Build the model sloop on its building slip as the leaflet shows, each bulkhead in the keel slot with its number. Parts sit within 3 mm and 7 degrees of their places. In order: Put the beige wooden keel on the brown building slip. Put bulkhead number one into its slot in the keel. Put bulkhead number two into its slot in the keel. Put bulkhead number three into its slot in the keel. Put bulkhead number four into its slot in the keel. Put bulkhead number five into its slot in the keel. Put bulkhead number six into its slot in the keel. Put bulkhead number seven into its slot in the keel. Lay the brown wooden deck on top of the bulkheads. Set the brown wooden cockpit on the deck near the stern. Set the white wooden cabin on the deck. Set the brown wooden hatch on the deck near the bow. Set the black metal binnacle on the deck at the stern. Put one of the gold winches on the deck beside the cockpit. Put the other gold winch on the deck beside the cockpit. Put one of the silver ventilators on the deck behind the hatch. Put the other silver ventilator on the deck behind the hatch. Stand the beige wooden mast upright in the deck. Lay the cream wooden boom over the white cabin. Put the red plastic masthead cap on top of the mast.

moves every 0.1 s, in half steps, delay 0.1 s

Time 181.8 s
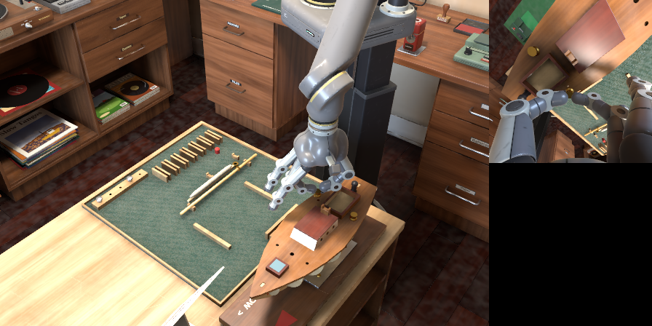C540 R538707464500600500401500486005t500483658i530606670m500512660r470605670e569568524

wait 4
R498502500
hold
hold
R500506498
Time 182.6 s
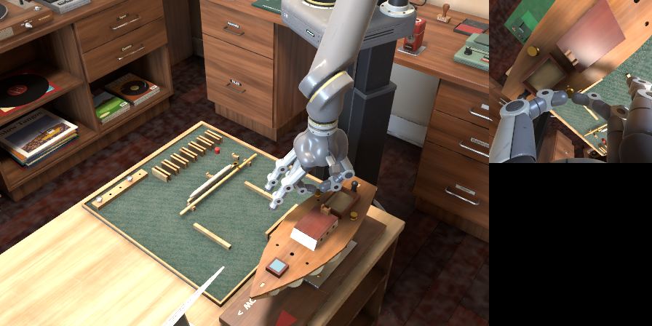C540 R538707464500600500401500486005t500483658i530606670m500512660r470605670e569568524

R502512498500500498500
R502514498
R498510500
R498506500
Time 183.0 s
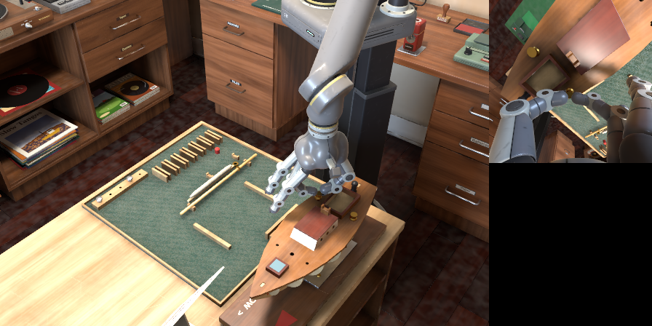C540 R538709464501600500401501486005t500483658i530606670m500512660r470605670e568569523

R498506500
R498506498
R498506498
hold
